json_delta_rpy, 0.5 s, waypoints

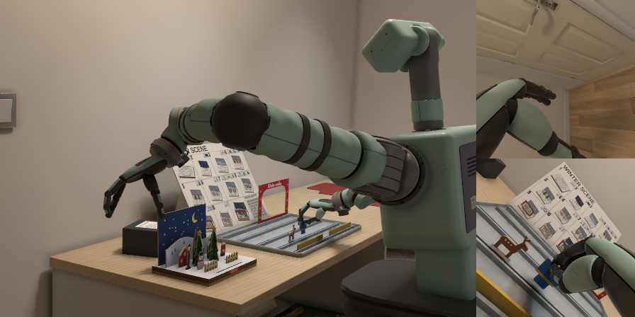R 515 -411 53, 42 0 -91, 91 0 42, 0, tips 16 53 95, 18 62 105, 3 62 106. L 478 430 233, -23 29 -93, -73 -68 -3, 81, tips 13 10 103, 18 -89 104, 3 -90 105. Base. Camera -348 1404 508, 52 -84 -13, -85 -53 4

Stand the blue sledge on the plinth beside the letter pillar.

{"right": {"position": {"x": 3.0, "y": 24.1, "z": 49.7}, "rotation": {"roll": 0.0, "pitch": 0.0, "yaw": 0.5}, "thumb": {"thumb_x": 0.1, "thumb_y": 1.7, "thumb_z": -1.2}, "index": {"index_x": -0.1, "index_y": -0.9, "index_z": -0.4}, "middle": {"middle_x": -0.1, "middle_y": -0.5, "middle_z": 0.0}}, "left": {"position": {"x": -0.3, "y": 0.1, "z": 0.2}, "rotation": {"roll": -0.1, "pitch": 0.0, "yaw": 0.0}, "thumb": {"thumb_x": 0.0, "thumb_y": 0.2, "thumb_z": -0.1}, "index": {"index_x": -0.1, "index_y": -0.2, "index_z": 0.0}, "middle": {"middle_x": 0.1, "middle_y": -0.2, "middle_z": 0.0}}, "base": {"forward": 0.0, "left": 0.1, "turn_left": 0.0}}
